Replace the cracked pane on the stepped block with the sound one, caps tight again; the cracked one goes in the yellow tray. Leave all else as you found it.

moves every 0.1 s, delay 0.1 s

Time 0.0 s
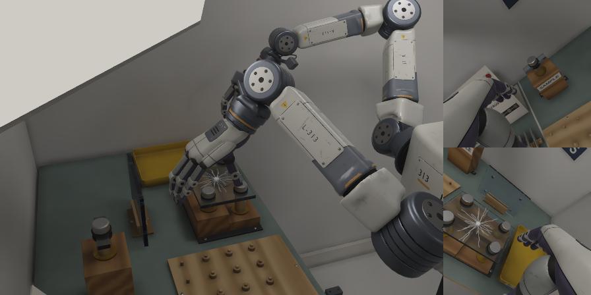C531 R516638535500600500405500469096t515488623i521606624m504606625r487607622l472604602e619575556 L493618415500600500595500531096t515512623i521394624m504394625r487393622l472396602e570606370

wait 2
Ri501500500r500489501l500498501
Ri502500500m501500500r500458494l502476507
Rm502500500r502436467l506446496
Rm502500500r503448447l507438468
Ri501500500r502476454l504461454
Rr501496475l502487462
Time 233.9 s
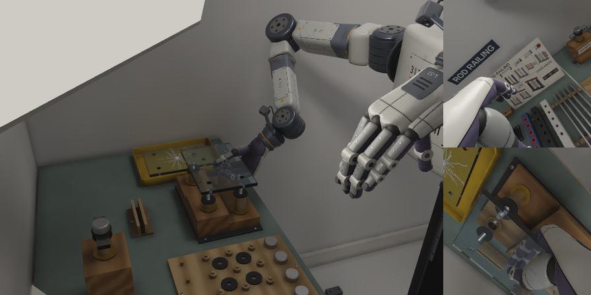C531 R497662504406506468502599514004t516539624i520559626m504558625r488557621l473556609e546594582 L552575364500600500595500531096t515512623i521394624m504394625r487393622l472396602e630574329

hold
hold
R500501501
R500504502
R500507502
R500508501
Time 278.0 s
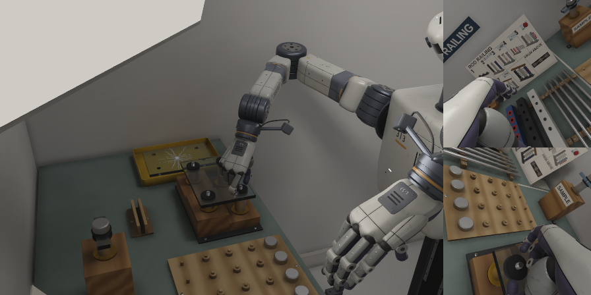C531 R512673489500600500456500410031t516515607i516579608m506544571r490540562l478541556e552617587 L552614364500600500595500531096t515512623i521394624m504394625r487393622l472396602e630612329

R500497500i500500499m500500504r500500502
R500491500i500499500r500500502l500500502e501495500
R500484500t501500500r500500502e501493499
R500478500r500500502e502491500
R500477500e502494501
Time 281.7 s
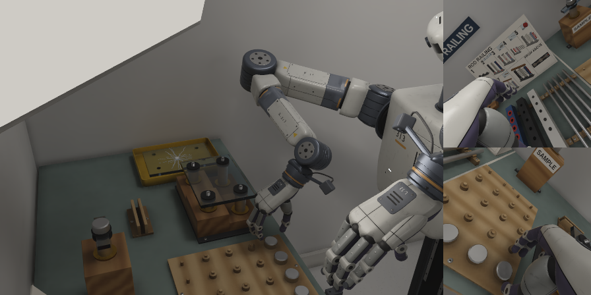C531 R531686462500600500406500467048t515516624i524578625m506579625r490540566l478539559e523611544 L552614364500600500595500531096t515512623i521394624m504394625r487393622l472396602e630612329

Rt500505500i500497500m500497500r500500499l501500499
R500500500t500499500i500501500m500499500r500500501l501500501
Ri500501500
Ri500501500
hold
R500501500
R499507500
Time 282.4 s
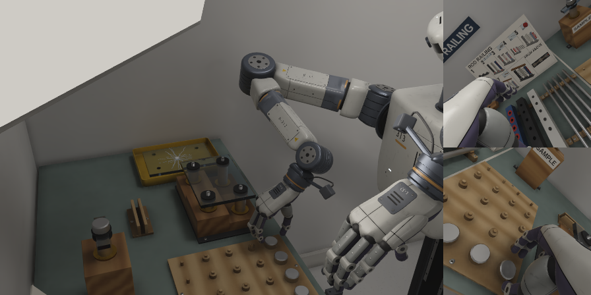C531 R531687462500600500405500468046t515516624i524577625m506577625r490540566l479539560e523612543 L552614364500600500595500531096t515512623i521394624m504394625r487393622l472396602e630612329

R499513500
R500516500
R500513500t500507500i500493500m500493500
R500508500t500512500i500488500m500488500
Rt500502500i500499500m500499500
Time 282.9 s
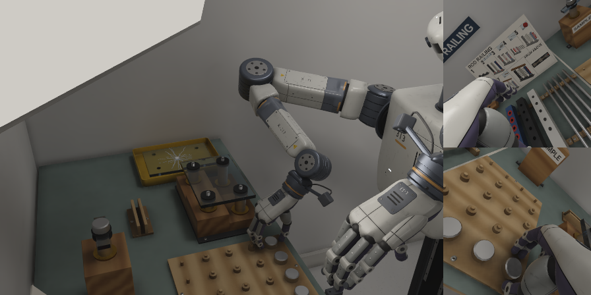C531 R531692462500600500405500468035t515522625i524571626m506571626r490540566l479539560e522616542 L552614364500600500595500531096t515512623i521394624m504394625r487393622l472396602e630612329

Rt500507499i500497499m500497499r500500498l500500499
Rt501511497i499496499m500496498r500500497l500500497
Rt502519495i499490498m499490497r500500497
Rr500500497l501500497
Ri499491498r500500497l501501497
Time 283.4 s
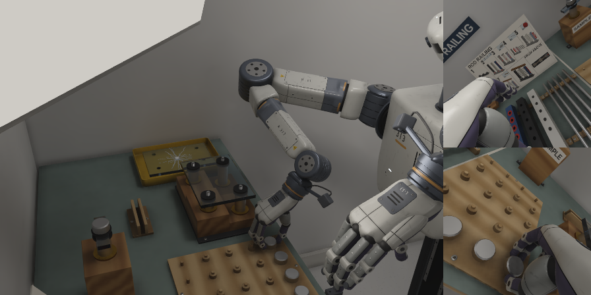C531 R531692462500600500405500468027t515527624i524569625m506568625r490540563l479539557e522616542 L552614364500600500595500531096t515512623i521394624m504394625r487393622l472396602e630612329

R500497500r500500497
R500489500t501514497r500500497l500500498
R499479501500499500500r500500497l500500498e504483506
R498465504500492500500e511474521
R496454506500483500500t501515496i499492498r500501497l500501498e519469537
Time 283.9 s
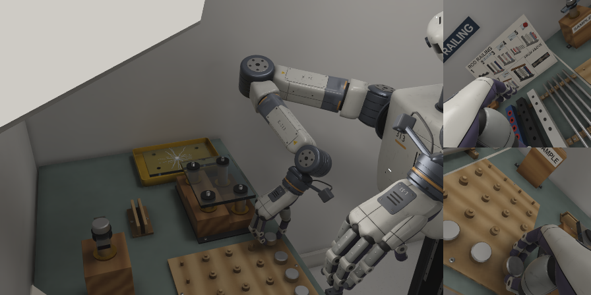C531 R530686463500600500406500465027t515526624i524569625m506568625r490540559l479540553e524611545 L552614364500600500595500531096t515512623i521394624m504394625r487393622l472396602e630612329

R494445509500476500500e527471550
R493442510500472499500e532475552
R493445510500473499500e532481546
R493454509500474500500t500515496r499501499l500501499e528490539
R492473511500470500500e523505534
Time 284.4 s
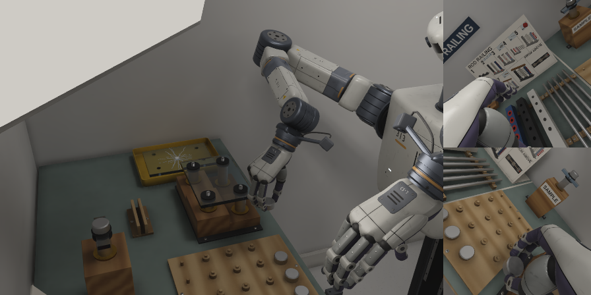C531 R527659468500600500432500427027t515527624i524569625m506568625r490541557l478541551e537600567 L552614364500600500595500531096t515512623i521394624m504394625r487393622l472396602e630612329

R491488513500463500500e520514533
R490498514499459500500r500502499
R491500513499459500500
R492501511500458500500e498526506
R493501510500454500500e489534496
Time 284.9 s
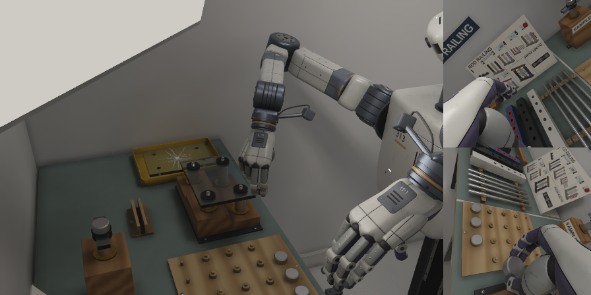C531 R523657473500600500485500401027t514527624i524569625m506568625r490543556l478542551e543609577 L552614364500600500595500531096t515512623i521394624m504394625r487393622l472396602e630612329

R492501511500451500500e484533489
R491501513500447500500
R491500514500443501500
R491500514500440500500
R491500514500439500500e474503461
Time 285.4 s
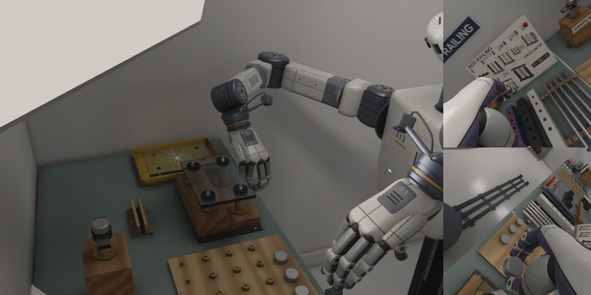C531 R519657479500600500566500425027t514527624i524568625m506568625r490543556l478542551e534619568 L552614364500600500595500531096t515512623i521394624m504394625r487393622l472396602e630612329

R490502513501439500500e476494458
R490502513501439501500e479491458
R491504513501438501500e483489461
R491505512501439501500e488476464
R492507512501439501500e494461468
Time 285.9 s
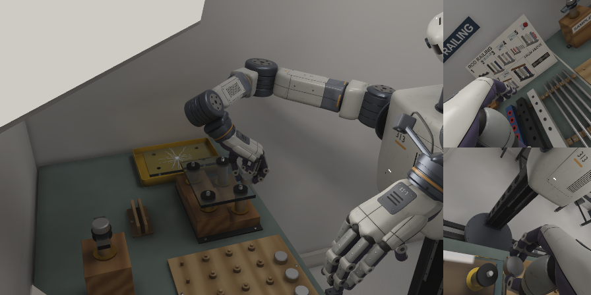C531 R514660486501600498597500525027t514527624i524568625m506568625r490543556l478542551e525615550 L552614364500600500595500531096t515512623i521394624m504394625r487393622l472396602e630612329

R492508511502441501500e500452471
R494507510502449501500e503457477
R496506507501462501500e504469485
R498503504500478501500e503484493
hold
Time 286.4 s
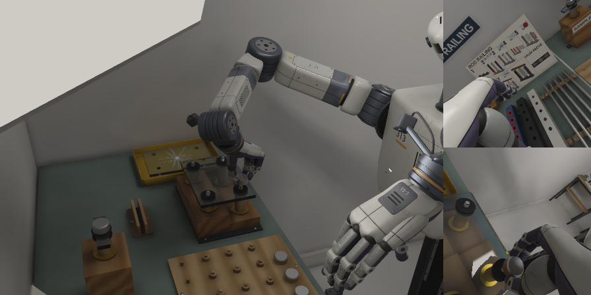C531 R512662489500600499562500579027t514527624i524569625m506568625r490543556l478542551e526599541 L552614364500600500595500531096t515512623i521394624m504394625r487393622l472396602e630612329

R499500501
R499500500501500500500
R500500500
hold
hold
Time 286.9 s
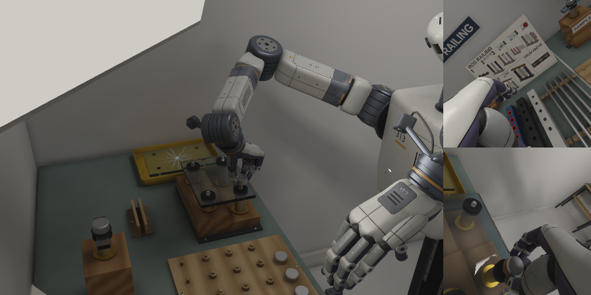C531 R512663489500600500561500579027t514527624i524569625m506568625r490543556l478542551e526599540 L552614364500600500595500531096t515512623i521394624m504394625r487393622l472396602e630612329

R499502500
R499505499
R499507499
R500507500
R500507500
R500506500499504500500
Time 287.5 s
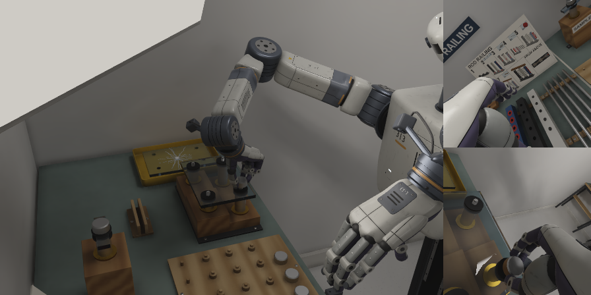C531 R512665489500600500561500579027t514527624i524569625m506568625r490543556l478542551e525600540 L552614364500600500595500531096t515512623i521394624m504394625r487393622l472396602e630612329

R500504500499523500500e501503507
R500501500499545500500e503503515
R500500500500559500500
R500500500500563500500e509505531
R500500500500563500500
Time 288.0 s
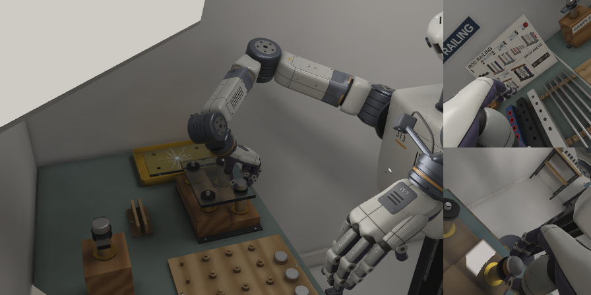C531 R512666489500600500595500532027t514527624i524568625m506568625r490543556l478542551e527603548 L552614364500600500595500531096t515512623i521394624m504394625r487393622l472396602e630612329

R500500500500563500500t503515496i499492498m501493498e519503544
R500500500499563500500
R500500500499563500500
R500500500499563500500
R500500500500562500500
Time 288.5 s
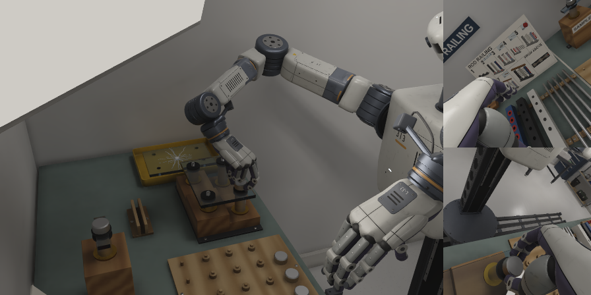C531 R512666490500600500568500427027t515526624i524568625m507568625r490543556l478542551e538605570 L552614364500600500595500531096t515512623i521394624m504394625r487393622l472396602e630612329

R500500499500560500500
R500500499499557500500e532500532
R500500499499552500500
R500500499499546500500
R500500499500541500500
